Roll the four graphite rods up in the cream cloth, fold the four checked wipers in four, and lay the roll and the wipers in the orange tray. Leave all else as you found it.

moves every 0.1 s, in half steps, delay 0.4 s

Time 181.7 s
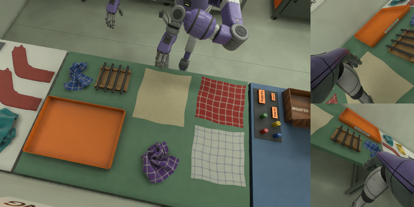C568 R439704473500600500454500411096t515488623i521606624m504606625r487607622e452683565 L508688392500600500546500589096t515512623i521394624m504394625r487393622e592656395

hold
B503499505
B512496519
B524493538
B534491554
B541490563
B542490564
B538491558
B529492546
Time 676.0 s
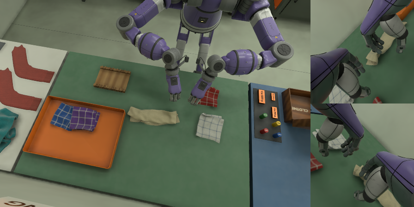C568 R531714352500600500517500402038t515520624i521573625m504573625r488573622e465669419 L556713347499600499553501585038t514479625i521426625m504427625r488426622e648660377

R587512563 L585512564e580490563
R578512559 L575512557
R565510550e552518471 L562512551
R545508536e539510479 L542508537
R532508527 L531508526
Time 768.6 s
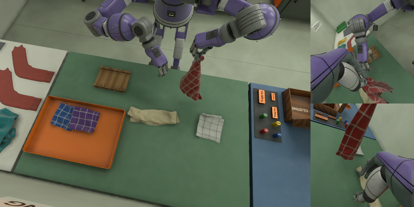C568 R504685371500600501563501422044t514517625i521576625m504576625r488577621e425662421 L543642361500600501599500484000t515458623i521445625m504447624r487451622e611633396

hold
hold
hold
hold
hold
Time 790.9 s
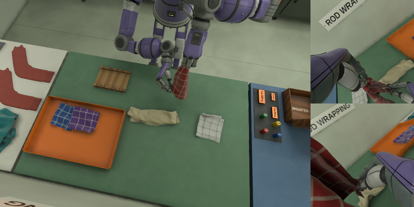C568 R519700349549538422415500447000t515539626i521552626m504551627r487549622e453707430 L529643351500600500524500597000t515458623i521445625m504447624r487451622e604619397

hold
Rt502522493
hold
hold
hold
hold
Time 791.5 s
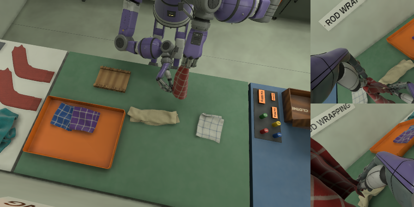C568 R519700349549538422415500447000t515541626i523551626m503550627r488547622e453707430 L529643351500600500524500597000t515458623i521445625m504447624r487451622e604619397

hold
hold
hold
hold
hold
hold
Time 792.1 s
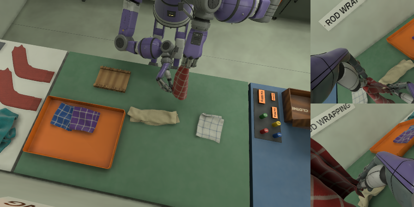C568 R519700349549538422415500447000t515541626i523552626m503550627r488547622e453707430 L529643351500600500524500597000t515458623i521445625m504447624r487451622e604619397

hold
hold
R496498499502498501500 L500500500500504500500
R492496501503496502500 L502500501500506500500
R486494502505496503500e479486495 L503500502500510500500
R482492505508494506500 L503500502500514500500
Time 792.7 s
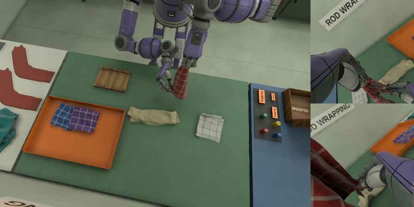C568 R519700349549538422415500447000t515541626i523552626m503550627r488547622e453707430 L529643351500600500525500597000t515458623i521445625m504447624r487451622e604619397

R479488505510492507500 L505500503500518500500e515504506
R475486507511490508500 L504500505500522500500
R471482509515488510500 L504502508500526500500
R468480512516486511500 L507504507500528500500
R468478512517484514500 L509504509500528500500
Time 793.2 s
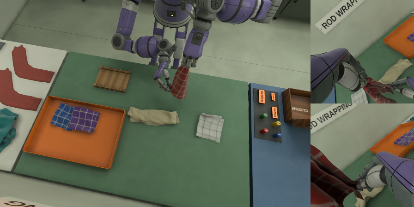C568 R516698350551544426418500443000t515541626i523552626m503550627r488547622e448703429 L529644352500600500534500594000t515458623i521445625m504447624r487451622e606620398

R468478512517484514500 L508502510500528500500
R469476513517486514500 L506502509500528500500
R471476514517486514500e465460490 L506502509500528500500
R471474514516484516500 L508504510502528501500
R472474515516484516500 L506504509502526501500
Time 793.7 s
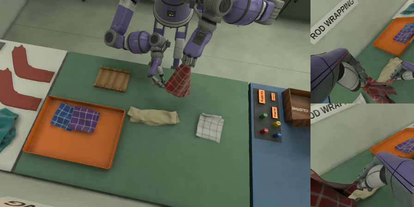C568 R508694353554559440426500433000t515542626i523552626m503550627r488547622e438696429 L531644354500600500556500583000t515458623i521445625m504447624r487451622e610623399

R472472515516484519500 L505504511500526500500e511506505
R472472515516486519500 L506506512500526500500
R473470518516486519500 L508506513500526500500
R475470519516486519500 L506506512500524500500
R475468519518484520500 L506506512500524500500
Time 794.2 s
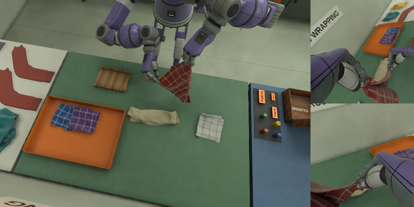C568 R500688358551574457435500424000t515542626i523552626m503550627r488547622e430686427 L532645356500600500575500566000t515458623i521445625m504447624r487451622e614627400

R476470520518484520500 L505508513502526501500
R479468520515484520500 L505508513502524501500
R481468521515484520500e485442490 L507508515500524500500
R481466521514484522500e481430492 L507510515500524500500
R482466522514486522500e485428494 L506510516501524498500
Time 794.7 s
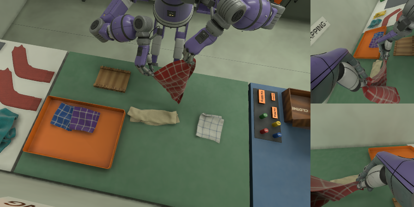C568 R493680364542587475446502416000t515542626i523553626m503550627r488547622e427675424 L534647360499600500588500547000t515458623i521445625m504447624r487451622e616630400

R487464522514484522500e489430495 L506510516501522498500
R490464522514484522500e493432495 L506512516500522500500
R491466523512484521500e497434498 L505514518500522500500
R490464525512482521500e496434502 L505514518500524500500
R492464526512482521500e500432503 L505518518500522500500
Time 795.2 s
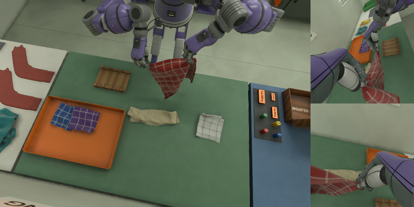C568 R488671371524597493459503409000t514543626i523553626m503550627r488547622e423659422 L536650364500600500597500526000t515458623i521445625m504447624r487451622e617633401

R494460525512482521500e502432504 L505518518500522500500
R497464525509484519500e505438503 L505518518500518500500
R498468523507486517500e504444508 L503516517502516501500
R499476519507488515500e505456506 L502514514502514501500
R500478514506490512500e507464505 L502512511501512498500
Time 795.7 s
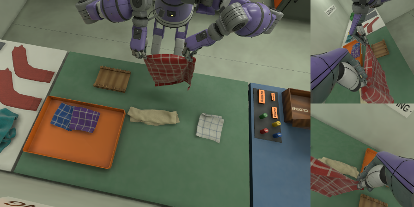C568 R485663377508600504471506404000t514543626i523553626m503550627r488547622e422642423 L537653368500600500600500508000t515458623i521445625m504447624r487451622e619636401

R499484512503494510500e507470505 L501508508501508498500
R499486509503496507500e503474507 L501506506500506500500
hold
L502502501
hold
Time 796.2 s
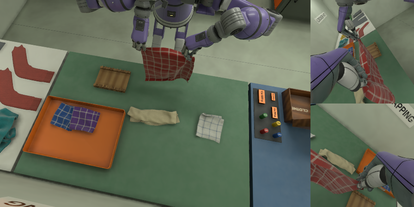C568 R484656382494599510480508402000t514543626i523553626m503550627r488547622e424630424 L538657372500600501600500496000t515458623i521445625m504447624r487451622e620639401

R500500500
hold
hold
hold
hold
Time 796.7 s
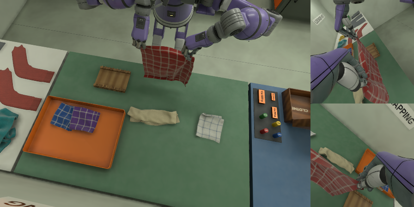C568 R484656382493599511481509402000t514543626i523553626m503550627r488547622e424629425 L538657372499600500600501495000t515458623i521445625m504446624r487451622e620639401

hold
hold
hold
hold
hold
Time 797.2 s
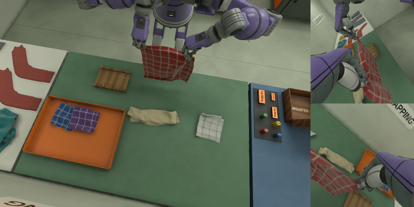C568 R484656382493599511481509402000t514543626i523553626m503550627r488547622e424629425 L538657372500600501600501495000t515458623i521445625m504446624r487451622e620639401

hold
hold
hold
hold
hold
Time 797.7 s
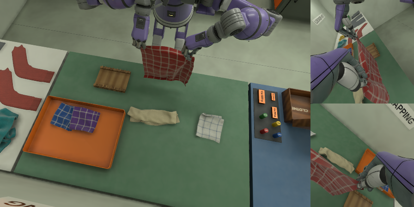C568 R484656382493599511481509402000t514543626i523553626m503550627r488547622e424629425 L538657372500600501600501495000t515458623i521445625m504446624r487451622e620639401

hold
hold
hold
hold
hold
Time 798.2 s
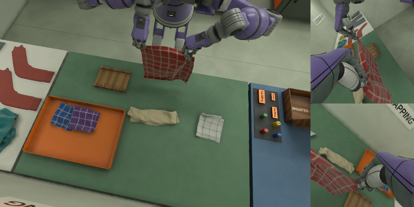C568 R484656382493599511481509402000t514543626i523553626m503550627r488547622e424629425 L538657372500600501600501495000t515458623i521445625m504446624r487451622e620639401

hold
hold
hold
hold
hold
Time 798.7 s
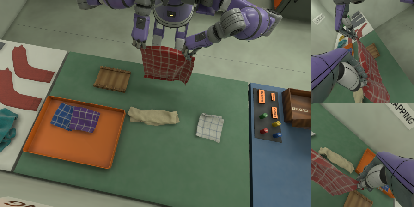C568 R484656382493599511481509402000t514543626i523553626m503550627r488547622e424629425 L538657372500600501600501495000t515458623i521445625m504446624r487451622e620639401

hold
hold
hold
hold
hold
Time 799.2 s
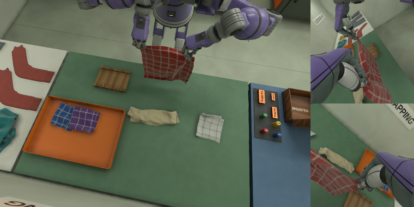C568 R484656382493599511481509402000t514543626i523553626m503550627r488547622e424629425 L538657372500600501600501495000t515458623i521445625m504446624r487451622e620639401

hold
hold
hold
hold
hold
hold
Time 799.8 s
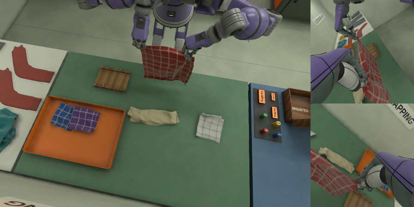C568 R484656382493599511481509402000t514543626i523553626m503550627r488547622e424629425 L538657372500600501600501495000t515458623i521445625m504446624r487451622e620639401

hold
hold
hold
hold
hold
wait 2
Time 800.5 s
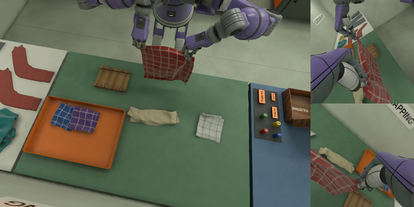C568 R484656382493599511481509402000t514543626i523553626m503550627r488547622e424629425 L538657372500600501600501495000t515458623i521445625m504446624r487451622e620639401

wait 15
R502500501
R503500507502498501500 L503502507
R502502514503498500500e496486509 L504504515
R503504524506500499500e493476517 L506506523
R504504529506500499500e495472518 L507508532
R506508536508500499500e495474518 L510514538
R508510545508500499500e492472521 L511516544
R508516547508500499500e492476521 L511522547
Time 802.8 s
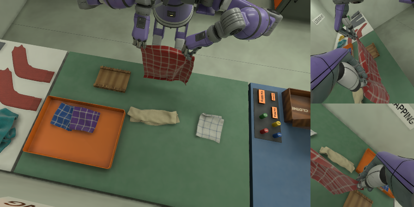C568 R485656384493599512481510402000t514543626i523553626m503550627r488547622e423626426 L538658374500600500600501495000t515458623i521445625m504446624r487451622e622639403

R508516547508500499500e494484515 L510522548
R508522547508500499500 L510528548
R507524539506500499500 L509530540
R504530515 L503534517
R500534490503500500500 L497536490
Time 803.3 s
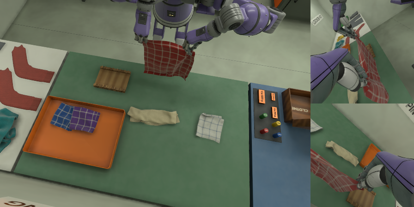C568 R487659395494598518481517403000t514543626i523553626m503550627r488547622e422620431 L541662385500600500600500495000t515458623i521445625m504446625r487451622e628641409

R495534469 L495534469
R490530459 L493530458e489504488
R489526453498500499500 L490526454
R489522453497500500500 L490522452
R489522453497500500500 L490522452
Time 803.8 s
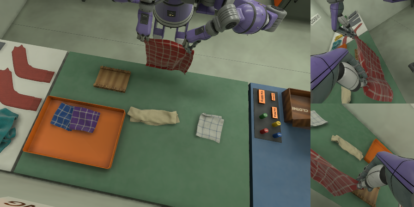C568 R487667399495597522482521404000t514543626i523553626m503550627r488547622e421623430 L541671389500600500600501495000t515458623i521445625m504446625r487451622e631645411

R492518453494500501500 L491516450
R493518451 L493518451
R492518453496500502500 L492520453
R490520454497500500500 L490520454
R490522454496500499500 L490522454
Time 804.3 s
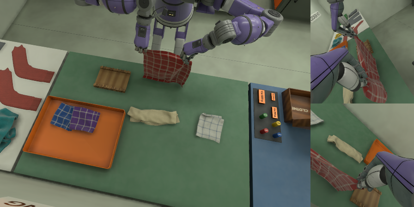C568 R485673386495598521481519404000t514543626i523553626m503550627r488547622e421628427 L539677376499600501600501495000t515458623i521445625m504446625r487451622e626647406

R490524454 L490524454
R491524457497500500500 L492524455e480502483
R491526457496500502500 L492526455
R492526455494500501500 L492524455
R492528455 L492526455
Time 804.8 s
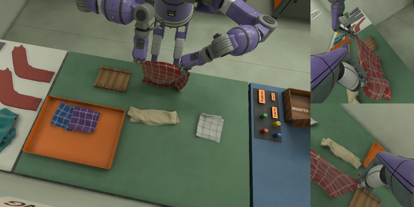C568 R483678375494598518481517403000t514543626i523553626m503550627r488547622e422633425 L537682365499600501600501495000t515458623i521445625m504446625r487451622e620649400

R491528457494500501500 L491528457
R491530460494500501500 L491530457
R491528460492500501500 L493530458
R492526465493500500500 L494526464
R495522472493500500500 L493522471
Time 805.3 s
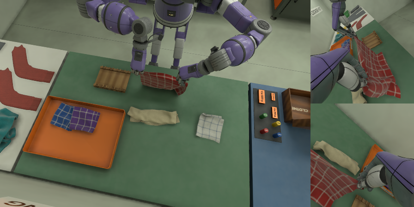C568 R480685364494599516481514403000t514543626i523553626m503550627r488547622e424637421 L535689354500600501600501495000t515458623i521445625m504446625r487451622e613652396

R495518479494500501500 L495516479
R498514486 L498512486
R499506492497500500500 L499506492
L500502497498500499500
L500500500
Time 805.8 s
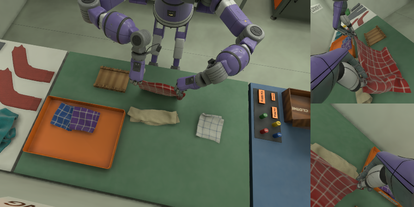C568 R479691355493599510481509402000t514543626i523553626m503550627r488547622e426642420 L533695344499600501600501495000t515458623i521445625m504446625r487451622e607655392

hold
hold
hold
hold
hold
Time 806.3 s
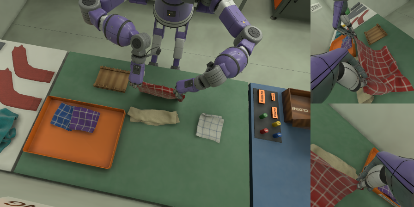C568 R478693353493599509481507402000t514543626i523553626m503550627r488547622e426642419 L532697343500600500600500495000t515458623i521445625m504446625r487451622e606655392

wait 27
R500490503 L500490503
R501480508503500500500 L501480508
R504466515 L502466514
R506458519504500501500 L503458519e514474505
R507446525506500499500e499468504 L505446528
R509442533508500499500e500462507 L506442536e514480505
R510440538508500499500 L507440542e524478514
R508450545508500499500 L510452546
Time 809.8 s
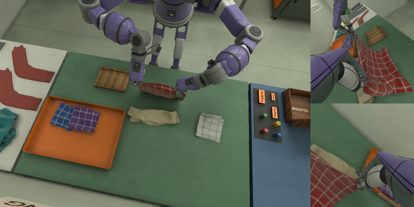C568 R479686356493599510481509402000t514543626i523553626m503550627r488547622e426639420 L533691345500600500600500495000t515458623i521445625m504446625r487451622e608652392

R508448547508500499500 L510448548504500501500
R509452553510500500500 L511452554
R512456560511500498500 L512456560507500500500
R513462562511500498500 L513460562510500500500
R513468565511500498500e495474514 L514468564510500500500e526484518
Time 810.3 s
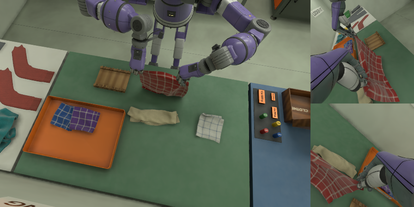C568 R481672366494598517481515403000t514543626i523553626m503550627r488547622e425631423 L535676356500600500600500495000t515458623i521445625m504446624r487451622e614646396

R513478562511500498500e495478514 L511478564510500500500e527488521
R513486562514500498500e498484510 L513488565512502501500e526494523
R513494565517500497500e499480512 L513494565513502499500
R514496568519500497500e499472516 L514496568514500498500
R514500571522500496500e497478515 L514498571516500499500
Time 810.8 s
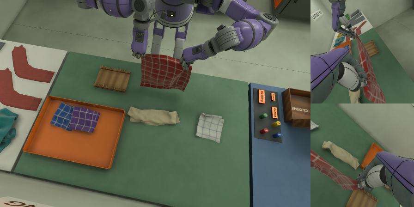C568 R484663381496597524482523404000t514543626i523553626m503550627r488547622e424625426 L538668371500600506600500495000t515458623i521445625m504446624r487451622e621642402

R514500571523500494500 L514500571517500500500
R514500568522500496500 L515498569517500500500
R514500568522500496500 L515500569517500500500
R514504568519500497500 L514504568516500499500
R512518567519500497500 L512518567516500499500
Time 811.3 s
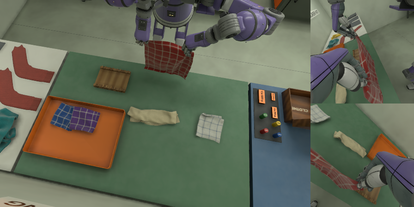C568 R488662401499591541483540410000t514543626i523553626m503550627r488547622e423621429 L542666391501598519600500495000t515458623i521445625m504446624r487451622e628643408

R512532567517500497500 L512532567514500500500
R508544547511500498500 L510544548510500500500
R506550526507500497500e497516498 L506550526
R502554511 L502554511
R500550503 L500550503
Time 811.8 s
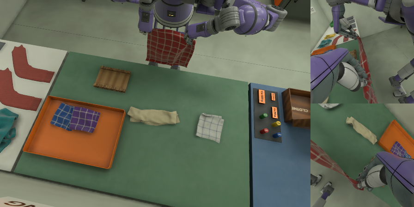C568 R492665420502583556484555418000t514543626i523553626m503550627r488547622e422622430 L545669409501595532600501495000t515458623i521445625m504446624r487451622e634645416

R499542502 L502542501
R500532500 L500530500
R500518500 L500518500
L500506500
R500500500
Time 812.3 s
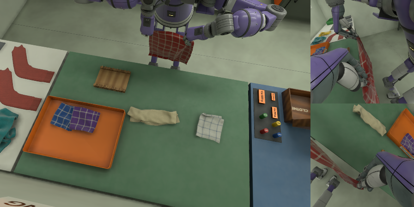C568 R492678423502581558485558420000t514543626i523553626m503550627r488547622e420627429 L546682413502594534600500495000t515458623i521445625m504446624r487451622e637650420

hold
L500500500
hold
hold
hold
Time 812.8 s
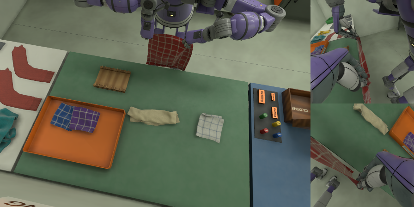C568 R492680423503581558485558420000t514543626i523553626m503550627r488547622e420629428 L546684413502594534600500495000t515458623i521445625m504446624r487451622e637650420

hold
R499500494499500502500 L499500494
R498500486 L498500486497500500500e495492494
R496502478496500502500 L496502478
R493504471492500501500 L495502469494500501500
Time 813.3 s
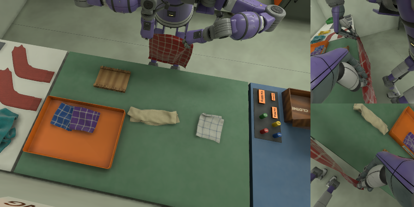C568 R492680423503581558485558420000t514543626i523553626m503550627r488547622e420629428 L546684413502594534600500495000t515458623i521445625m504446624r487451622e637650420

R492504463490500500500 L492504463493500500500
R491504457489500502500 L491504457490500500500
R490504454488500504500 L490504454490500500500
R492504455486500502500 L492504453490500500500
R492504455484500501500 L490506454490500500500
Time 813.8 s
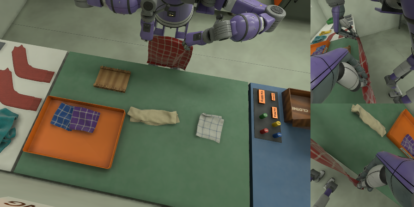C568 R491681418501584554484554417000t514543626i523553626m503550627r488547622e420629428 L545685408501595531600501495000t515458623i521445625m504446624r487451622e635650417

R490504454483500503500 L490506454488500499500
R490506454483500503500 L490506454487500501500
R492506455483500503500 L492506455489500502500
R492506455483500503500e501498498 L492508455490500500500e487496484
R492506455485500504500 L490508454488500499500
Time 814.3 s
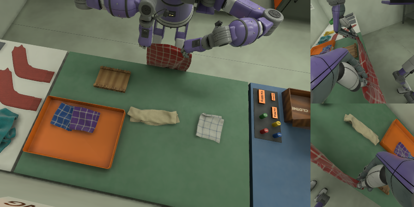C568 R489682405499590543483542411000t514543626i523553626m503550627r488547622e420630427 L542686394501598522600500494000t515458623i521445625m504446624r487451622e631650412

R490508454486500502500 L490508454487500501500
R491510457489500502500 L490510454487500501500
R492512455489500502500 L492510455487500501500
R492512455489500502500 L491512457487500501500
R492512455490500500500 L492512455489500502500
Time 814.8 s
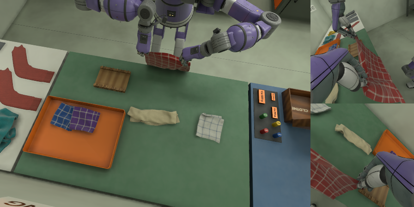C568 R487684394497595532482531407000t514543626i523553626m503550627r488547622e421631427 L540688384501599513600500494000t515458623i521445625m504446624r487451622e627650407

R490512454492500501500 L490512454490498500500
R490514454492500501500 L490512454493498500500
R490512454492500501500e504504491 L490514454494500501500e481500482
R491512457492500501500e507502493 L490512454
R492512455492500501500 L490510454
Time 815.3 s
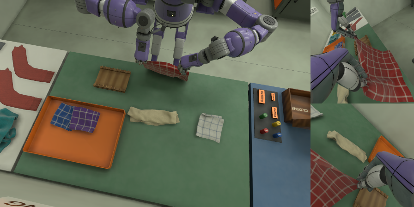C568 R484687380495597523482521404000t514543626i523552626m503550627r488547622e422634425 L537691370500600503600500495000t515458623i521445625m504446624r487451622e623652403

R492512455492500501500 L492512453
R490514454492500501500 L492514453
R490510454492500501500 L490512454
R492510455492500501500 L492510455
R493510461493500500500 L493508461
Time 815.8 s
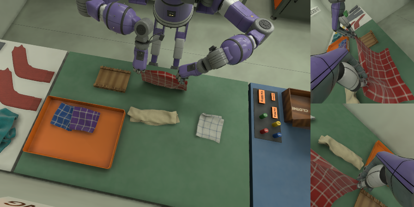C568 R482690368494598516481515403000t514543626i523552626m503550627r488547622e423636423 L535694358499600501600501494000t515458623i521445625m504446624r487451622e617653398

R493510468494500501500 L494508467
R494506477494500501500 L494506474
R497504483 L495504482
R499502492
hold
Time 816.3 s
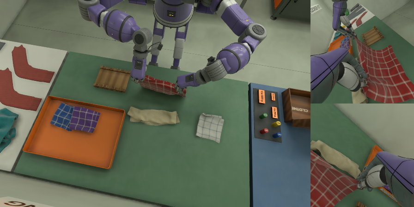C568 R480693358493599511481509402000t514543626i523552626m503550627r488547622e425639420 L533697348499600501600501494000t515458623i521445625m504446624r487451622e610655394

Re503490500
hold
hold
hold
hold
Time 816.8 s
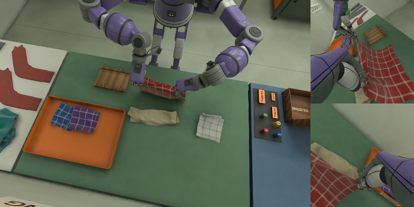C568 R479694355493599509481507402000t514543626i523552626m503550627r488547622e426639420 L532698345499600500600501495000t515458623i521445625m504446624r487451622e608655393

R500506500 L501508498
R502514501 L501514498500502500500
R502526501497502500500 L501524498
R503532502494502501500 L501528498500502500500
R505538503492502501500 L503534500500504500500
R507538507489502502500 L503534502500504500500
